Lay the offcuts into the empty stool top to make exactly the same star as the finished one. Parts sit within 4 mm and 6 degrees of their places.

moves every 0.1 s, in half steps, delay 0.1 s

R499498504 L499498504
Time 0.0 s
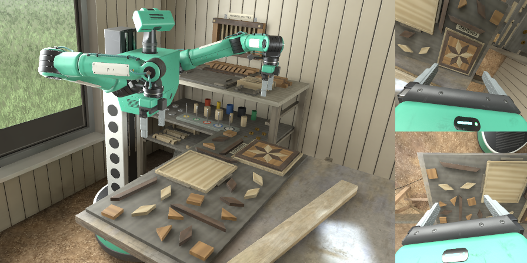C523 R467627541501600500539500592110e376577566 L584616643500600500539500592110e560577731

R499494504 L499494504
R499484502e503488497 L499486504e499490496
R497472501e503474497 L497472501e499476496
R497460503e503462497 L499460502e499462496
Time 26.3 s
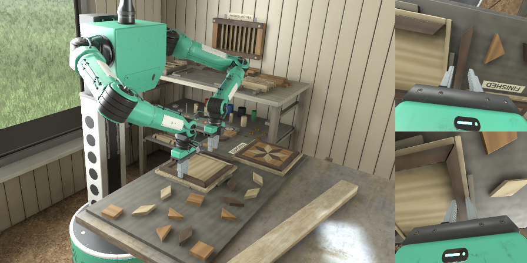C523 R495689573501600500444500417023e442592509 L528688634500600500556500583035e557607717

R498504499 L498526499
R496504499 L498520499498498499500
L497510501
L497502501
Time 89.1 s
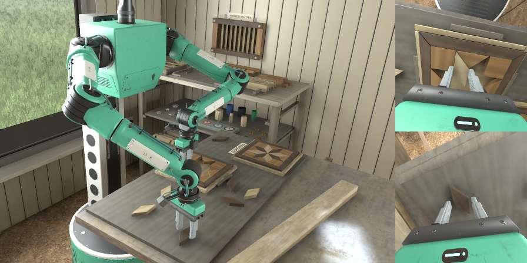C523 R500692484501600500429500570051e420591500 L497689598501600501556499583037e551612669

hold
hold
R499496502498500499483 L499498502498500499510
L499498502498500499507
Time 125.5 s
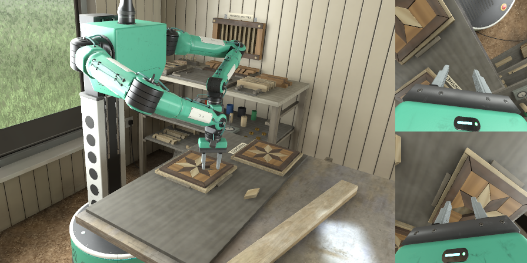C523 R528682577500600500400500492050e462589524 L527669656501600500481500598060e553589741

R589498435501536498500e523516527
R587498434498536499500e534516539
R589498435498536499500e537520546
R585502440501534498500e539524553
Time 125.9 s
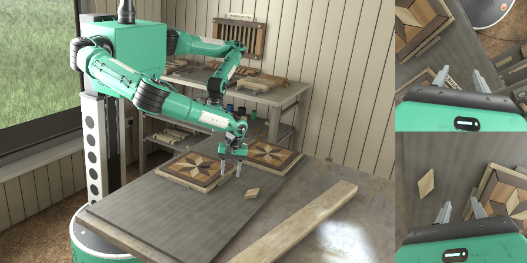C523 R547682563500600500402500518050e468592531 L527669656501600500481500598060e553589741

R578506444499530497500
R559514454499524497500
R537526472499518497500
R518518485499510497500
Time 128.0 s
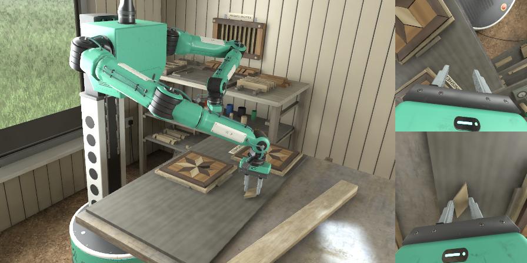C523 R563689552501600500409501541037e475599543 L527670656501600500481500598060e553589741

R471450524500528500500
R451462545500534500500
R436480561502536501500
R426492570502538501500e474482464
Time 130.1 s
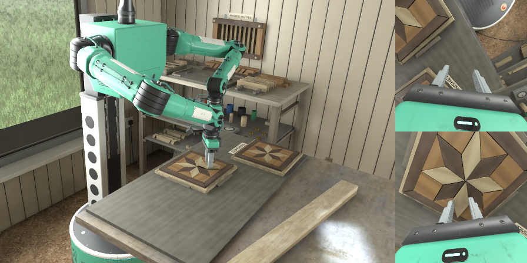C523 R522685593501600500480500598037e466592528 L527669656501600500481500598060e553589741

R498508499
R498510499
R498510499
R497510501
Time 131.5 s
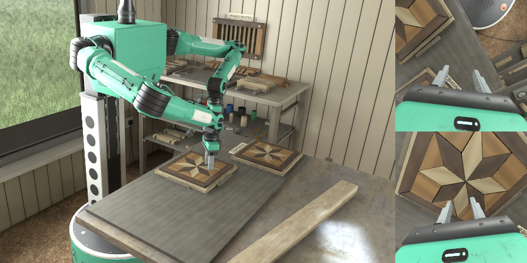C523 R522686593500600500480500598044e466593529 L527669656501600500481500598060e553589741

R490436492498500499516
R473428480
R453428465
R435452449
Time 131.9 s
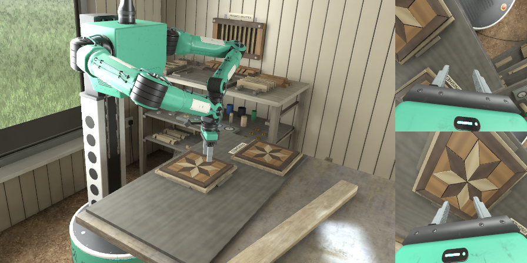C523 R517672589501600499480501598060e461583522 L527670656501600500481500598060e553589741

R423478441e431474441
R416494436
R415496438
R414496436
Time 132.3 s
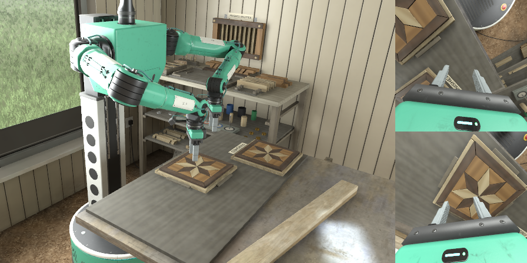C523 R500669575501600499480501598060e444579509 L527669656501600500481500598060e553589741

R415498438e408486453
R417498439e406486458
R424496443e410488466
R436498451e418494473
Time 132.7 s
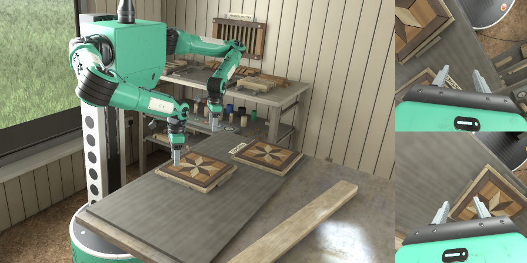C523 R483669562501600499480501598060e424576500 L527670656501600500481500598060e553589741

R451498465e437494481
R471498480500502500500e463492490
R489498494e492498499
hold
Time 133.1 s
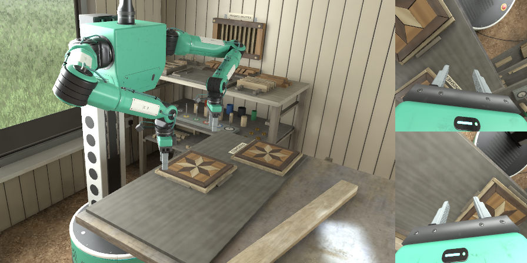C523 R476669557501600500481501598060e415575498 L527669656501600500481500598060e553589741

hold
hold
hold
hold
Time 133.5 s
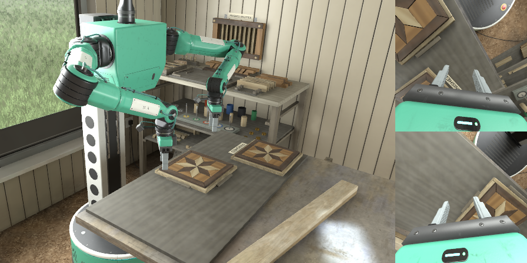C523 R476669557501600499481501598060e415576498 L527669656501600500481500598060e553589741

hold
hold
hold
hold
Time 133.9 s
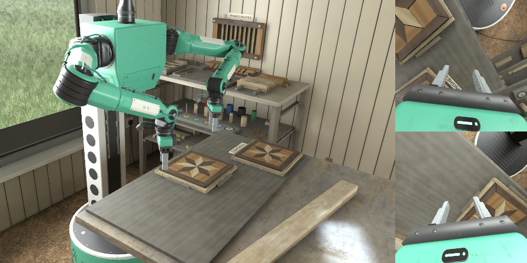C523 R476669557501600499481501598060e415576498 L527669656501600500481500598060e553589741

hold
hold
hold
hold
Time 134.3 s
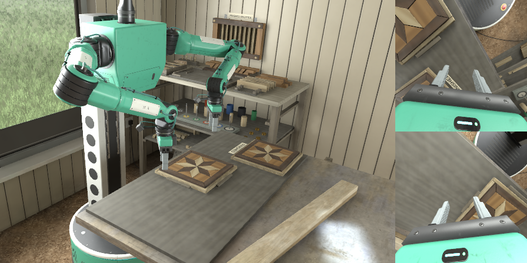C523 R476669557501600499481501598060e415576498 L527669656501600500481500598060e553589741

done
